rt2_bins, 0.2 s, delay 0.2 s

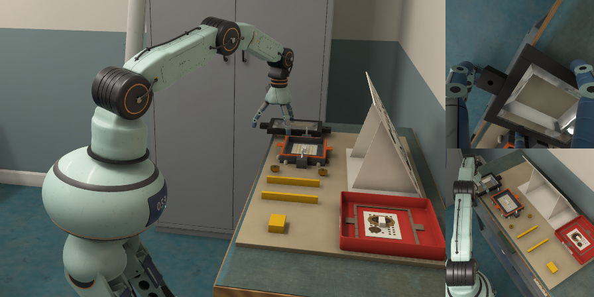R 326 598 37, 0 1 -100, 100 1 0, 142, tips 0 -85 145, 78 45 142, -80 46 140. Base. Camera 509 -1284 617, -19 92 -33, 98 20 1

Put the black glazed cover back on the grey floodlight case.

0 128 128 128 128 128 128 27 128 141 131 109 117 134 147 117 135 128 128 128
